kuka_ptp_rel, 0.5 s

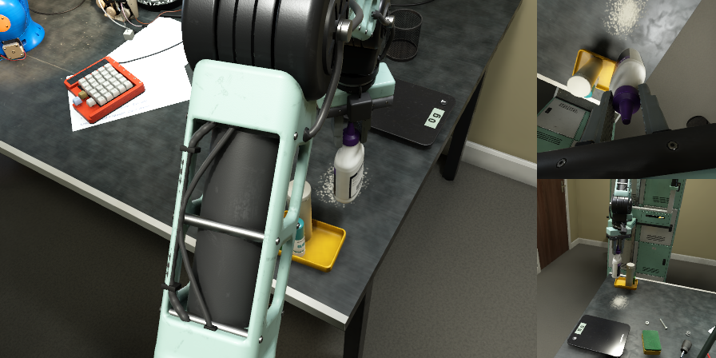R joints -13 36 -2 94 1 50 -31, 746 -7 242, 0 0 -100, 67 -74 0, 29. Torso joints 686. Camera 194 -252 885, 50 38 -78, 52 -85 -8

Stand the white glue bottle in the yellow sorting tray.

PTP_REL {A1 -0.72, A2 -1.84, A3 0.58, A4 13.55, A5 -0.11, A6 -11.89, A7 0.16}
GRIP(19.0)
